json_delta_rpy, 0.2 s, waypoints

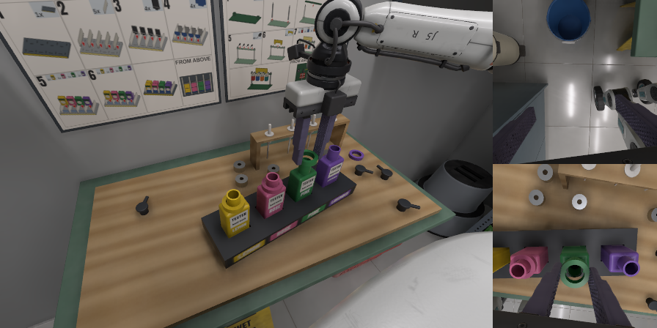R 400 -367 184, -1 0 -100, -18 -98 0, 43. L 250 360 98, 0 0 -100, 0 -100 0, 128. Base. Head -32 42. Camera 141 -44 507, 63 -40 -67, -53 -85 0

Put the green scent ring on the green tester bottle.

{"right": {"position": {"x": 0.5, "y": 0.8, "z": -2.0}, "grip": 0.23}, "left": {"position": {"x": 0.0, "y": 0.0, "z": -0.1}}, "base": {"forward": -0.2, "left": 0.0, "turn_left": 0.0}}
